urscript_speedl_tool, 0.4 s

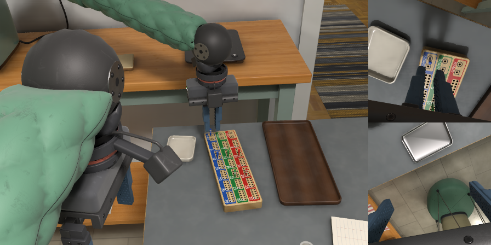R -108 380 320, 0 100 0, -18 0 -98, 110. L 39 566 789, 0 100 0, 99 0 11, 14. Camera 626, -3 57 82, 100 5 0

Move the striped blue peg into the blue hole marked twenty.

speedl(in_tool([0.000, 0.000, 0.000, 0.00, 0.00, 0.00]), a=5) # right
rq_move(0) # right
speedl(in_tool([0.029, -0.004, 0.003, 0.00, 0.00, 0.00]), a=5) # left
rq_move(222) # left
